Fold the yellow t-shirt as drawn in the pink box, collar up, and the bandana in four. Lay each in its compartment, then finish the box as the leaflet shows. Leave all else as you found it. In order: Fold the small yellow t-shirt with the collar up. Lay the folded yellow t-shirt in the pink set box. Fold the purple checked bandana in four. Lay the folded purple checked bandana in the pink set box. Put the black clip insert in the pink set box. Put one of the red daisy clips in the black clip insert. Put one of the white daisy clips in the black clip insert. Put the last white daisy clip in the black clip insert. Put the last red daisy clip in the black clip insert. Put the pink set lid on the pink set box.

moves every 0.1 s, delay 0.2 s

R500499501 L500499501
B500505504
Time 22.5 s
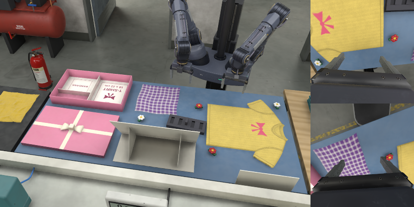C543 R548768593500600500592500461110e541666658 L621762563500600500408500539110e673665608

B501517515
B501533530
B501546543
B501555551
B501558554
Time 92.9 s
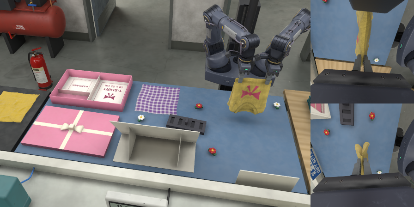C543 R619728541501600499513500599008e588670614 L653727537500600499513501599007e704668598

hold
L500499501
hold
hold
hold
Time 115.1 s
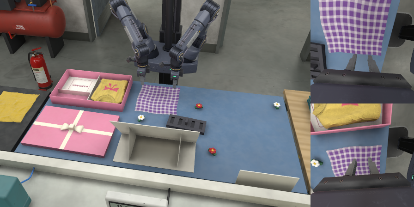C543 R489778599500600500517500598035e455673653 L539778590500600500518500598034e585671632

R491512488 L500513488500500500503
R494509492 L499508491499500500500
R497505497 L500503496
R499501499 L500501499
hold
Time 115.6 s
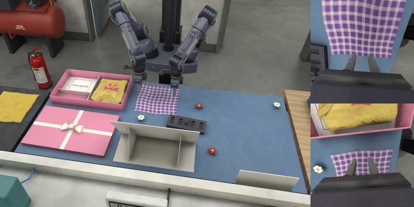C543 R484786592500600500517500598035e454679646 L539786583500600500517500599037e582676625

hold
R501502501 L501502501
R501506500 L501506501
R502511500 L502511501
R502513499 L502513501
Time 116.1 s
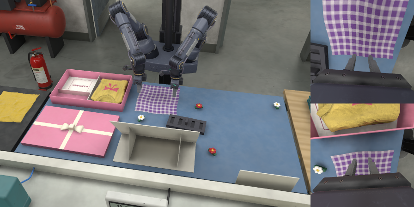C543 R484787592500600500517500598035e454679646 L539787582500600500517500599037e582677624

R502515500500499500500 L503515502
R502516500 L503516502
R502517500 L503517502
R502515499 L502516502
R502511499 L502512501
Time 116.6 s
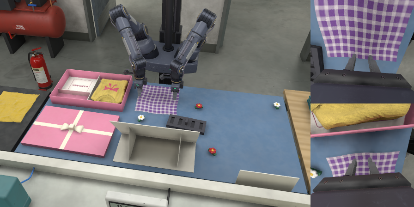C543 R485795591500600500517500599035e455682642 L540794582500600500517500599037e580679621

R501508500 L502508501
R501504501 L501504501
hold
hold
hold
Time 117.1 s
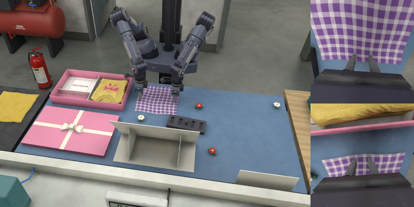C543 R485799591500600500517500599035e456685638 L541800583500600500517500599037e579682619

R500500501
R500501501 L500501501
R500502501 L500502501
R500503501 L500503501
R500503501 L500502501
R500502501 L500502501
R500502501500500500496 L500502501500500500495
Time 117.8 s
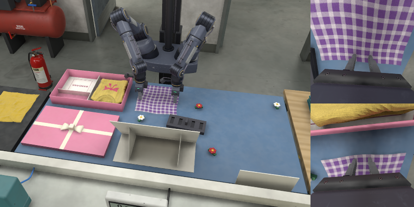C543 R485800591500600500517500599035e456686638 L541800583500600500517500599037e579682618

R500502501 L500502501500500500491
L500503501
hold
L500502500500500500503
hold
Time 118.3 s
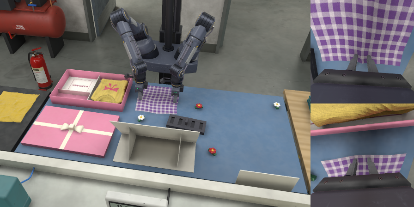C543 R485801591500600500517500599031e456686637 L541801583500600500517500599028e578683618

R500502501500500500495 L500502501500500500497
hold
hold
hold
hold
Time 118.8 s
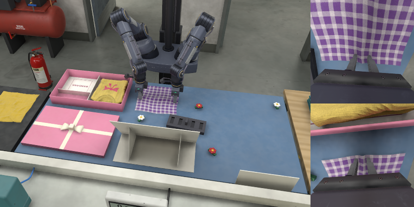C543 R485801591500600500517500599026e456686637 L541801583500600500517500599031e578683618

hold
R500501501500500500495 L501501501500500501496
hold
R501502501 L500502501
hold
R500502501500500500496 L500502501500500500495
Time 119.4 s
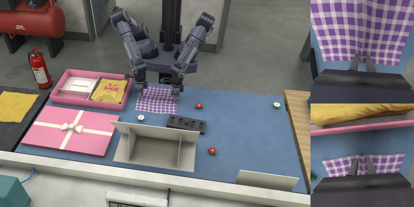C543 R485801591500600500517500599021e456686637 L541801583500600500517500599021e579683618

hold
hold
hold
R500502501500500500495 L501502501500500500496
hold
hold
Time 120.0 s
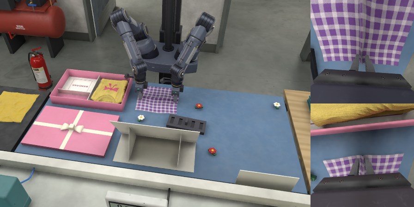C543 R485801591500600500517500599017e456686637 L541801583500600500517500599017e579683618

hold
R500501502500500500494 L501502501500500500494
R500501502500500500494 L501502501500500500494
R500502501500500500495 L500502501500500500495
hold
hold
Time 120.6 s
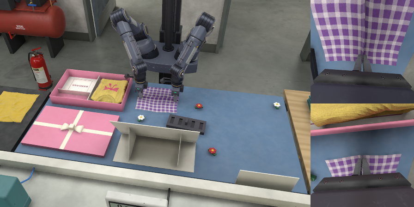C543 R485801591500600500517500599004e456686637 L541801583500600500517500599005e579683618

hold
hold
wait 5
R500498501 L501499502
R500494501 L501494501
R500488500500500499500 L500488500
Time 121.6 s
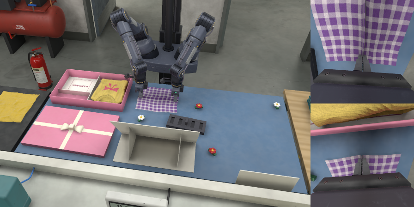C543 R485801591500600500517500599002e456686637 L541801583500600500517500599002e578683618

R500483500 L500483499
R499480499 L500480499
R499480499 L500480498
R499481497 L500480497
R499482497 L500481497
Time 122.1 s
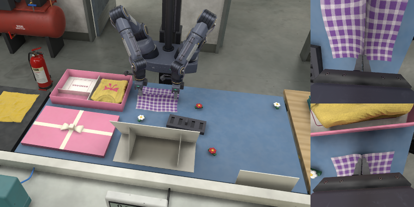C543 R485794590501600500517500599002e455683640 L541794582500600500517500599002e581680621

R499481496 L500482496
R499481495 L499482495
R499482494 L499482493
R498482493 L499481492
R498481492 L499482492
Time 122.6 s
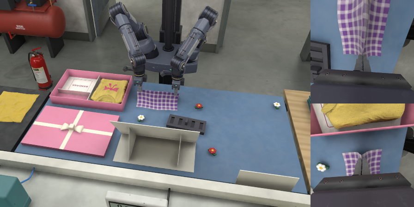C543 R485784588501600500517500599002e454680644 L540785579500600500517500599002e583677624

R498483492 L499483491
R498483491 L499483489
R498483490 L499482489
R498483489 L499483489
R498485489 L498485489
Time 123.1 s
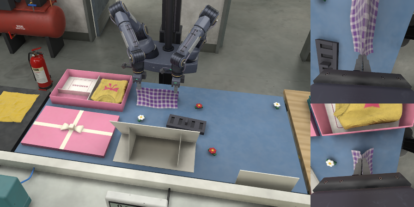C543 R484775583501600500517500599002e454679646 L539775574500600500517500599002e584676625

R498488491 L498488490500500499500
R498491494 L499491493
R499495497 L500495497
hold
hold
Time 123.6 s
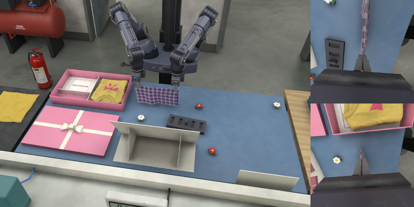C543 R483769578501600500517500599002e455679645 L539769569500600500517500599002e583677625

hold
hold
hold
hold
hold
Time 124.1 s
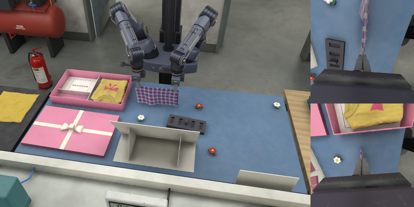C543 R483769578501600500517500599002e455679645 L539769569500600500517500599002e583677625

hold
hold
hold
R500501504498500501500 L501501503498500501500
R501504506495500501500 L501504505495500501500
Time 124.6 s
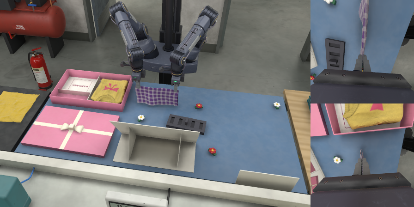C543 R483769578501600500517500599002e455679645 L539769569500600500517500599002e583677625

R502506510492500502500 L502507509492500501500
R501508512491500502500 L502508511491500501500
R502510513491500502500 L503510512491500502500
R502511513491500502500 L502510512491500502500
R502511514492500502500 L502511513492500501500
